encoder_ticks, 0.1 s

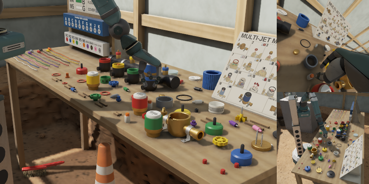R joints 71 46 104 -7 0, 271 -552 99, 0 0 -100, 33 -94 0, 9, tips 15 30 124, 16 64 126, 6 44 74. Torso joints 724. Base. Camera -943 -1023 504, 87 37 -32, 39 -92 1
2851,2570,3236,1968,2051,9,15,30,124,16,64,126,6,44,74,724,0,0,2048

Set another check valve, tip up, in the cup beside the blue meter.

2856,2572,3232,1969,2047,9,15,30,124,16,63,126,6,44,75,724,0,0,2048
